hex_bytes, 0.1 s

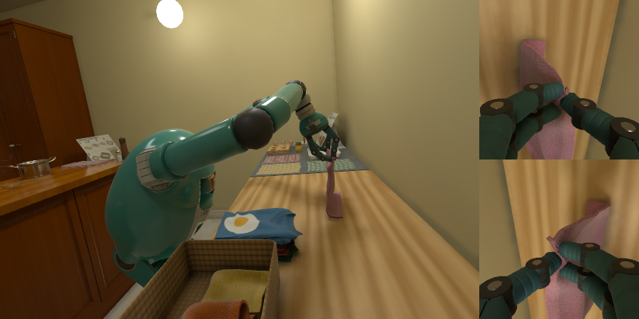R 272 177 816, 40 91 -9, -89 41 21, 0, tips 0 -6 146, 12 8 146, -12 7 148. L 315 182 1007, 36 90 -23, 89 -41 -22, 0, tips 0 9 146, 12 -4 146, -12 -5 147. Base. Camera 1156, -2 18 98, 99 12 0

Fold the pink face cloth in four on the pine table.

7FC89483D7DC7FC802FF780080080080080080080080080081076983E8127C3801FEF800800800800800800800800800800800800
